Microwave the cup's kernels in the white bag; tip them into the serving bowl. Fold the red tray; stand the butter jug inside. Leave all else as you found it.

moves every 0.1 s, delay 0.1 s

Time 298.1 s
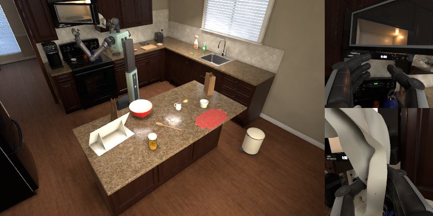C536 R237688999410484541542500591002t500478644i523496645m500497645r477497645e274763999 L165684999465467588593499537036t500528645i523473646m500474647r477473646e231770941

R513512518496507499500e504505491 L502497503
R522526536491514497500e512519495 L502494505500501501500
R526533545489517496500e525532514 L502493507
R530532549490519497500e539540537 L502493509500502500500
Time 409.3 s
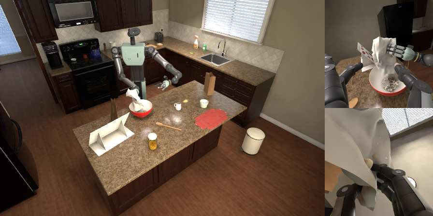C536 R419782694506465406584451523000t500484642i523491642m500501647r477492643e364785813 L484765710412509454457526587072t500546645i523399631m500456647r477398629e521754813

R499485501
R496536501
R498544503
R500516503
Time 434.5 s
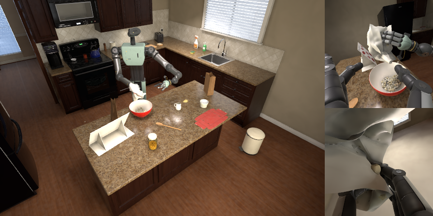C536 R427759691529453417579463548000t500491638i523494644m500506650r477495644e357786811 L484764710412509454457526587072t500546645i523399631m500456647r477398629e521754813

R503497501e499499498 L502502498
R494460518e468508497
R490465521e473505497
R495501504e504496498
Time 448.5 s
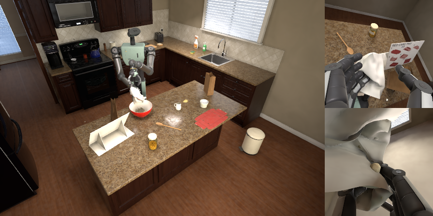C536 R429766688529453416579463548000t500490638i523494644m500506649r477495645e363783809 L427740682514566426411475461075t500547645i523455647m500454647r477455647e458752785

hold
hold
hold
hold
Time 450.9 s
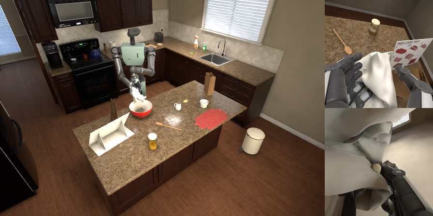C536 R429766688529453416579463548000t500489639i523494644m500505649r477495645e363783809 L429756674514566427411476461075t500547645i523455647m500454647r477454647e462757787

Lt500496500i500505500m500505500r500505500
hold
Lt500496500i500505500m500505500r500505500
Lt500496500i500505500m500505500r500505500
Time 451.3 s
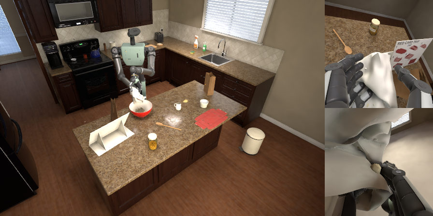C536 R429766688529453416579463548000t500489639i523494644m500505649r477495645e363783809 L429756674514566427411476461069t500545645i523458647m500458647r477456647e462757787

Lt500496500i500505500m500505500
Lt500495500i500505500m500505500r500505500
Lt500495500i500505500m500505500
Lt500495500i500505500m500505500
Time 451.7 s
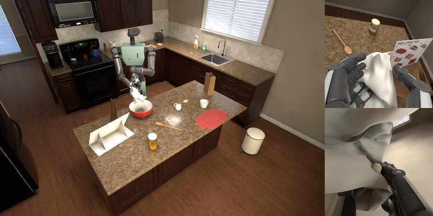C536 R429766688529453416579463548000t500489639i523494644m500505649r477495645e363783809 L429756674514566427411476461059t500540645i523464647m500463647r477457647e462757787

Lt500495500i500505500m500505500r500505500
Lt500495500i500505500m500505500
Lt500495500i500506500m500506500
Lt500495500i500506500m500506500r500505500
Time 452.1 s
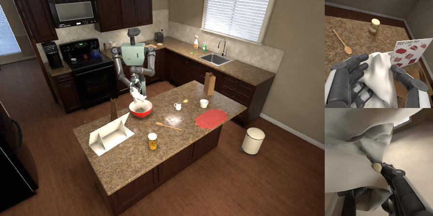C536 R429766688529453416579463548000t500489639i523494644m500505649r477495645e363783809 L429756674514566427411476461049t500535645i523469647m500469647r477458647e462757787

Lt500494500i500506500m500506500
Lt500494500i500506500m500506500
Lt500494500i500506500m500506500
Lt500494500i500506500m500506500
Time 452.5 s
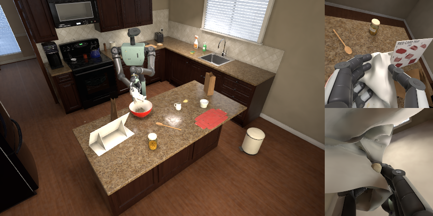C536 R429766688529453416579463548000t500489639i523494644m500505649r477495645e363783809 L429756674514566427411476461036t500529645i523476647m500476647r477459647e462757787

Lt500494500i500506500m500506500
Lt500494500i500506500m500506500
Lt500494500i500506500m500506500r500505500
Lt500494499i500506499m500506499r500500499
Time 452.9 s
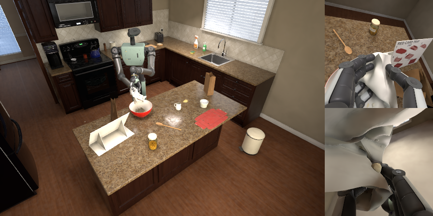C536 R429766688529453416579463548000t500489639i523494644m500505649r477495644e363783809 L429756674514566427411476461023t500523645i523483647m500482647r477460647e462757787

Lt500494499i500506499m500506499
Lt500494500i500506500m500506500
Lt500495500m500505500
Lt500495500i500505500m500506499r500501500
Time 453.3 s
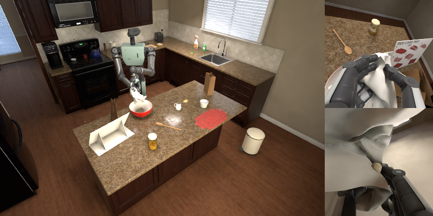C536 R429766688529453416579463548000t500489639i523494644m500505649r477495644e363783809 L429756674514566427411476461012t500517645i523490646m500488647r477458647e462757787

Lt500494500i500506500m500508499
Li500506500
Lt500493499i500506499m500503498
Lt500493497i500504498m500507497r500503500
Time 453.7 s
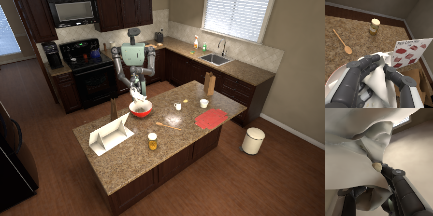C536 R429766688529453416579463548000t500489639i523494644m500505649r477495645e363783809 L429756674514566427411476461007t500514646i523494648m500489649r477459647e462757787

Lt500488495i500507497m500510496r500507500
Lt500483492i500510495m500514495r500510499
hold
hold
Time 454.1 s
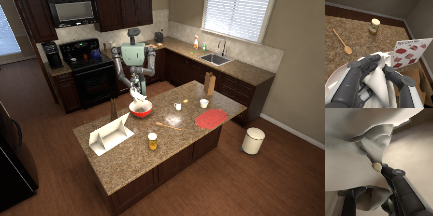C536 R429766688529453416579463548000t500489639i523494644m500505649r477495645e363783809 L429756674514566427411476461004t500512645i523495648m500490648r477462647e462757787

hold
hold
Lr500505500
hold
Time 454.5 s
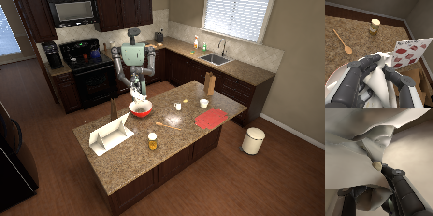C536 R429766688529453416579463548000t500489639i523494644m500505649r477495645e363783809 L429756674514566427411476461004t500511645i523495647m500490648r477464646e462757787

hold
hold
hold
Lt500484493
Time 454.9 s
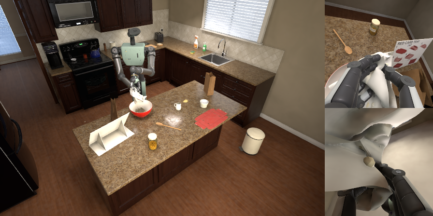C536 R429766688529453416579463548000t500489639i523494644m500505649r477495645e363783809 L429756674515566427411476461004t500511645i523495647m500490648r477465646e462757787

hold
hold
hold
hold
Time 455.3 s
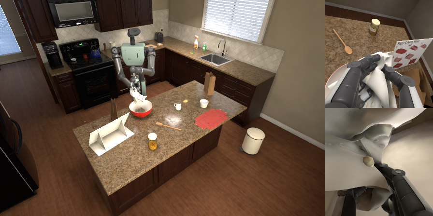C536 R429766688529453416579463548000t500489639i523493644m500505649r477495645e363783809 L429756674515566427411476461004t500511645i523495648m500489648r477465646e462757787

Li500511495
hold
hold
Lr500505499
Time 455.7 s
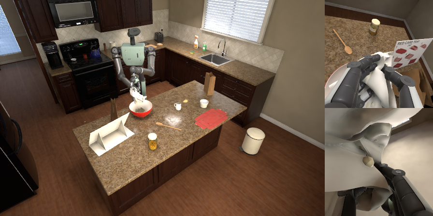C536 R429766688529453416579463548000t500489639i523493644m500505649r477495645e363783809 L429756674515566427411476461004t500511645i523495648m500489648r477465646e462757787

hold
hold
Lm500514494
hold
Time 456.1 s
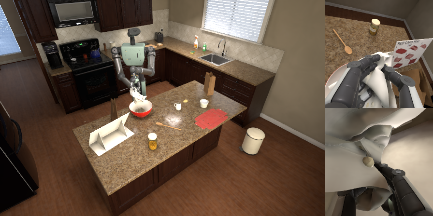C536 R429766688529453416579463548000t500489639i523493644m500505649r477495645e363783809 L429756674515566427411476461004t500511645i523495648m500489648r477466646e462757787

hold
hold
hold
hold
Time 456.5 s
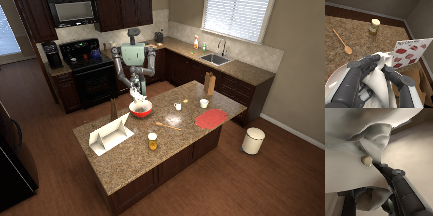C536 R429766688529453416579463548000t500489639i523493644m500505649r477495645e363783809 L429756674515566427411476461004t500511645i523495648m500489648r477466646e462757787

hold
hold
hold
hold
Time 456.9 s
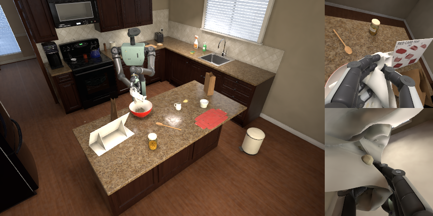C536 R429766688529453416579463548000t500489639i523493644m500505649r477495645e363783809 L429756674515566427411476461004t500511645i523495648m500489648r477466646e462757787

hold
hold
hold
hold
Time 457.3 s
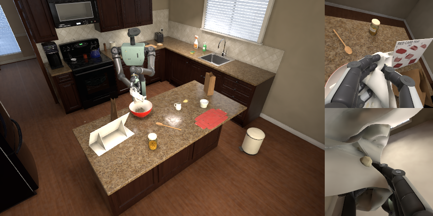C536 R429766688529453416579463548000t500489639i523493644m500505649r477495645e363783809 L429756674515566427411476461003t500510645i523495648m500489648r477467646e462757787

hold
hold
hold
hold
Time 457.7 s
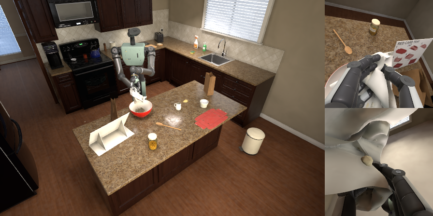C536 R429766688529453416579463548000t500489639i523493644m500505649r477495645e363783809 L429756674515566427411476461003t500510645i523495648m500489648r477467646e462757787

hold
hold
hold
hold
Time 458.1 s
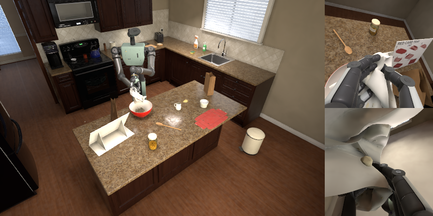C536 R429766688529453416579463548000t500489639i523493644m500505649r477495645e363783809 L429756674515566427411476461003t500510645i523495648m500489648r477467646e462757787

hold
hold
hold
hold
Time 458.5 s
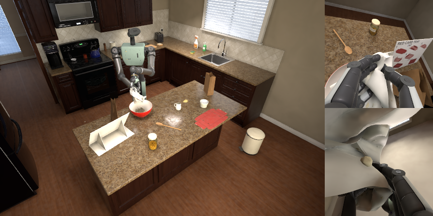C536 R429766688529453416579463548000t500489639i523493644m500505649r477495645e363783809 L429756674515566427411476461003t500510645i523495648m500489648r477467646e462757787

hold
hold
Rt500500501i500500499m500487493r500498498
Rt500495504i500510502m500497496r500507501
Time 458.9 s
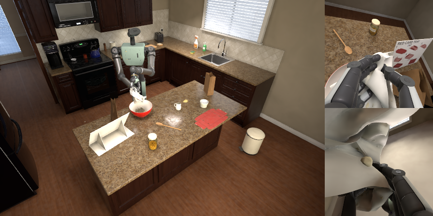C536 R429766688529453416579463548000t500489639i523493644m500505649r477495645e363783809 L429756674515566427411476461003t500510645i523495648m500489648r477467646e462757787

Rt500488505i500518502m500513498r500519502
Rt500485506i500530503m500522499r500523502
Rt500486504i500528502m500520499
Rt500488503i500526502m500512499r500516501
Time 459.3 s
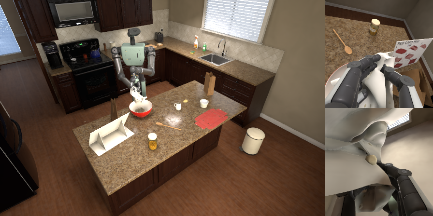C536 R429766688529453416579463548010t500483642i523503645m500510647r477506646e363783809 L429756674514566427411476461003t500509644i523495647m500489648r477467646e462757787

Rt500491501i500517500m500504499 Lm500515494
Rt500493501i500503500r500506500
Ri500497500 Li500510496
Ri500495500
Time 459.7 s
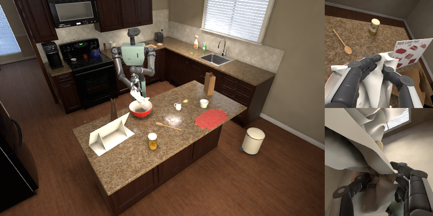C536 R429766688529453416579463548038t500470645i523531646m500526647r477525647e363783809 L429756674514566427411476461002t500508644i523496647m500489649r477469646e462757787

Rt500499500
Lm500516494
Rt500501500
Rt500502500
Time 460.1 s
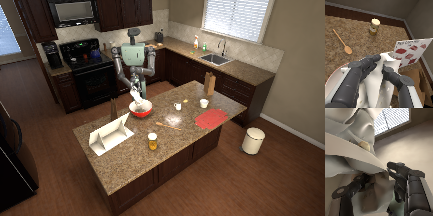C536 R429766688529453416579463548040t500468646i523527646m500526647r477526647e363783809 L429756674514566427411476461001t500507644i523495648m500489649r477469646e462757787

Rt500503500 Lt500487494
R498499503
R495501512t500503499
R490503522t500503499 Lr500502500
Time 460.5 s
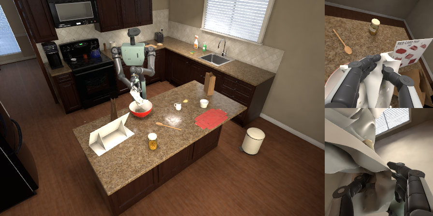C536 R429767688529453416579463548038t500470646i523526646m500526647r477526647e362783809 L429756674514566427411476461001t500507644i523496648m500489649r477469646e462757787

R487505527
R487504528t500501500 L498498502i500510495
R487504528
R488505528
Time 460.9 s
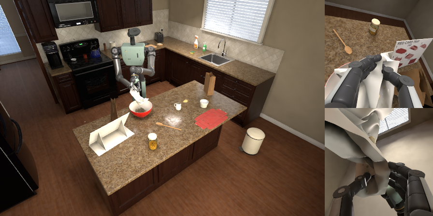C536 R425768696529454416579463548036t500472645i523526646m500526647r477527647e354791816 L429756675514566427411476461001t500507643i523497647m500488649r477470646e462757787

R488505527
R487505526500499499500
R475504524507495491500
R462503521514490482500
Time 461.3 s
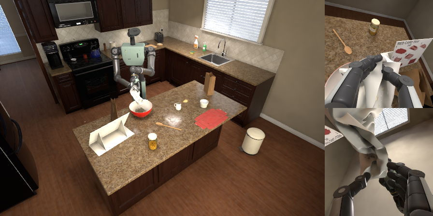C536 R419771709529454416579462548036t500473645i523526646m500526647r477526647e345796825 L429756674514566427411476461000t500506643i523499646m500488649r477470646e462757787

R455503519518487478500
R454503518519487477500e453502526
R455502518518487478500
R455503517519487477500
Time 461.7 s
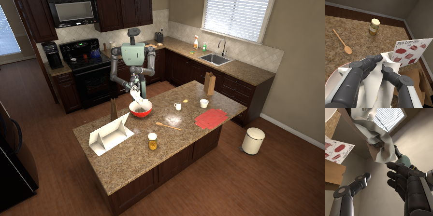C536 R401773718532466411554429546036t500473645i523526646m500526647r477526647e326800838 L429756674514566427411476461000t500506643i523499646m500488649r477470646e462757787

R457503516520487476500
R460501515521488475500
R464500512522490474500
R468500510523491474500
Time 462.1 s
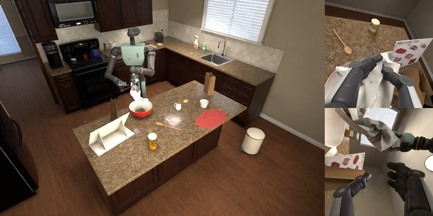C536 R382775725540480411515405528036t500473645i523526646m500526647r477526647e306796849 L429756674514566427411476461000t500506643i523499646m500488649r477470646e462757787

R471499508524492474500
R473498507524493474500
R474498507525493474500
R474498507524493474500e469476502
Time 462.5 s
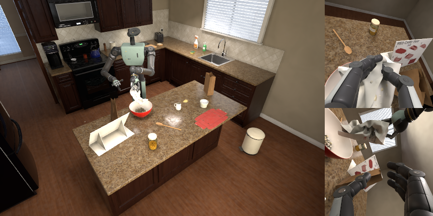C536 R369775728547495412474404492036t500473645i523526646m500526647r477526647e293789856 L429756674514566427411476461000t500506643i523499646m500488649r477470646e462756787

R473498506525493474500e470475501
R474498506525492474500e475477501
R474498506525493474500e479478502
R476499506523493475500e484481502
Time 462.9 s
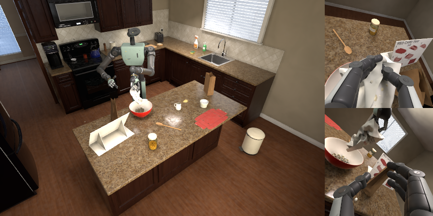C536 R358775731557506418443431456036t500473645i523526646m500526647r477526647e280779858 L429756674514566427411476461000t500506643i523499646m500488649r477470646e462757787

R485499505515496484500
R495498503506498494500
hold
hold
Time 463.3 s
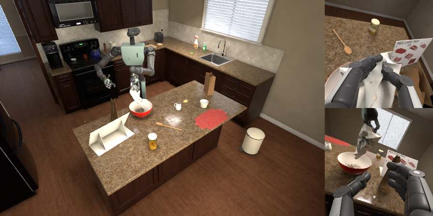C536 R350775733564509424433458439036t500473645i523526646m500526647r477526647e275773859 L429756674514566427411476461000t500506643i523499646m500488649r477470646e462756787

R502499501
hold
R502499501
R503499501
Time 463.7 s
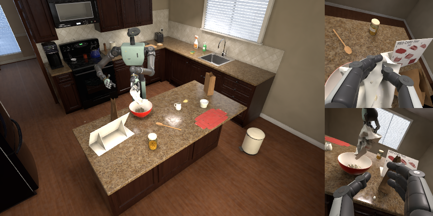C536 R351775733565509424433458438036t500473645i523526646m500526647r477526647e275773859 L429756674514566427411476461000t500506643i523499646m500488649r477470646e462756787

R503499501
hold
hold
hold
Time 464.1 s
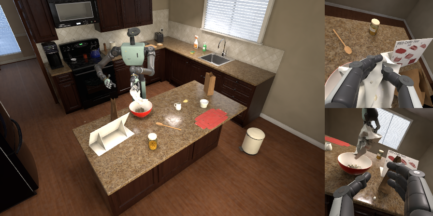C536 R351775733565509424433458438036t500473645i523526646m500526647r477526647e275774858 L429756674514566427411476461000t500506643i523499646m500488649r477470646e462756787

hold
hold
hold
hold
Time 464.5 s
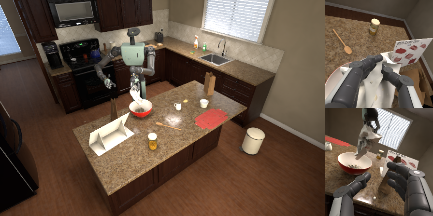C536 R351775733565509424433458438036t500473645i523526646m500526647r477526647e275774858 L429756674514566427411476461000t500506643i523499646m500488649r477470646e462756787

hold
hold
hold
hold
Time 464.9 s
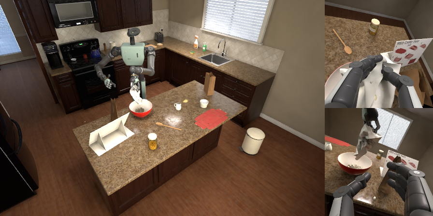C536 R351775733565509424433458438036t500473645i523526646m500526647r477526647e275774858 L429756674514566427411476461000t500506643i523499646m500488650r477470646e462756787

hold
hold
hold
hold
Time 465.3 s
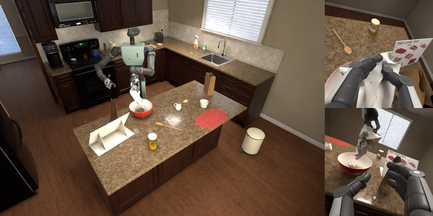C536 R351775733565509424433458438036t500473645i523526646m500526647r477526647e275774858 L429756674514566427411476461000t500506643i523499646m500488650r477470646e462756787

hold
hold
hold
hold
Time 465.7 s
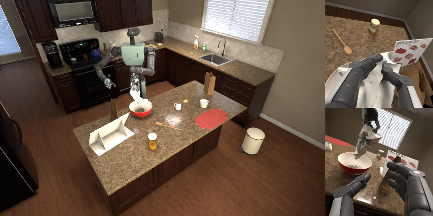C536 R351775733565509424433458438036t500473645i523526646m500526647r477526647e275774858 L429756674514566427411476461000t500506643i523499646m500488650r477470646e462756787

hold
hold
hold
hold
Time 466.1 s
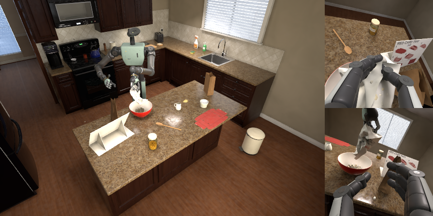C536 R351775733565509424433458438036t500473645i523526646m500526647r477526647e275774858 L429756674514566427411476461000t500506643i523499646m500488650r477470646e462756787

Lm500517493
hold
hold
hold
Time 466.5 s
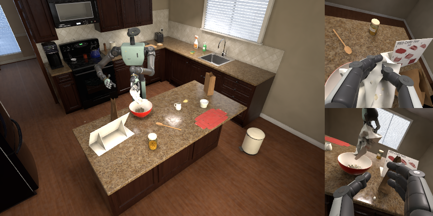C536 R351775733565509424433458438036t500473645i523526646m500526647r477526647e275774858 L429756674514566427411476461000t500506643i523499646m500488650r477470646e462756787

hold
hold
hold
hold
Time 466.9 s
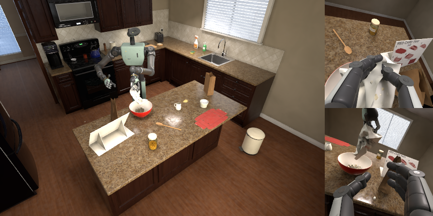C536 R351775733565509424433458438036t500473645i523526646m500526647r477526647e275774858 L429756674514566427411476461000t500506643i523499646m500488650r477470646e462756787

hold
hold
hold
hold
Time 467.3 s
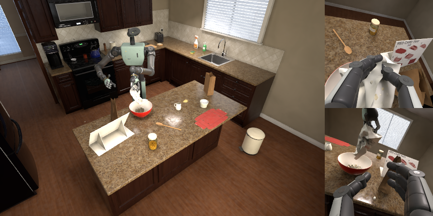C536 R351775733565509424433458438036t500473645i523526646m500526647r477526647e275774858 L429756674514566427411476461000t500506643i523499646m500488650r477470646e462756787

hold
hold
hold
hold
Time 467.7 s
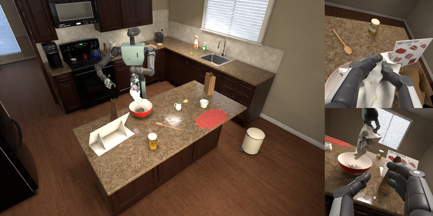C536 R351775733565509424433458438036t500473645i523526646m500526647r477526647e275774858 L429756674514566427411476461000t500506643i523499646m500488650r477470646e462756787

hold
hold
hold
hold
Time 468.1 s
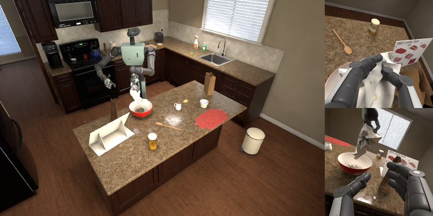C536 R351775733565509424433458438036t500473645i523526646m500526647r477526647e275774858 L429756674514566427411476461000t500506643i523499646m500488650r477470646e462756787

L501500504499501500500
L502505513495504501500e509521511
L502510524491507502500e517539523
L503512529489508503500e520543530
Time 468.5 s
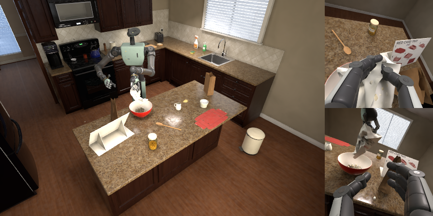C536 R351776732565509424433458438036t500473645i523526646m500526647r477526647e275774858 L429757676512564424410474464000t500506643i523499646m500488650r477470646e464761789

L502512530488508504500e520540533
L502512528488508504500e521534534
L501513528488508503500e522530535
L501514528488508503500e517530538
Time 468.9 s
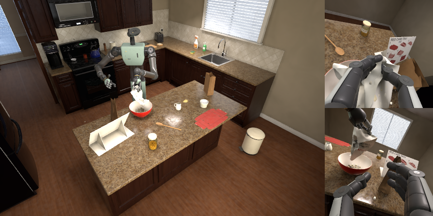C536 R351775733565509424434458438036t500473645i523526646m500526647r477526647e275774858 L429762688499551414408465480000t500505643i523499646m500488650r477470646e473778803

L502508526489508503500
L502477516494505502500
L501456506
L500490501499500500500e499497496
